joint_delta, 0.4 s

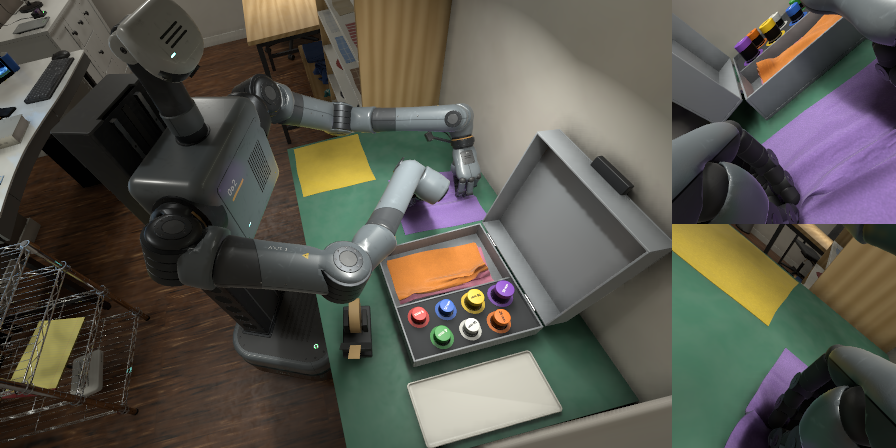R joints 74 10 -79 73 102 -49 -46, 460 221 775, -1 4 -100, -36 93 4, 0, tips 17 43 121, 24 57 124, 6 56 123, -13 42 57. L joints 28 40 -12 79 77 -79 -57, 610 283 775, 1 -4 -100, -37 93 -4, 0, tips 17 -43 121, 24 -57 124, 6 -55 123, -13 -42 57. Torso joints 592. Base. Camera 476 -449 1599, -22 55 -80, 97 19 -13

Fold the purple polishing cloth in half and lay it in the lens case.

R500499501497501498499503t500495501i500501500m500501500r500499504 L501500499499499499501503t500505502i500499500m500498501r500501504 B500500500
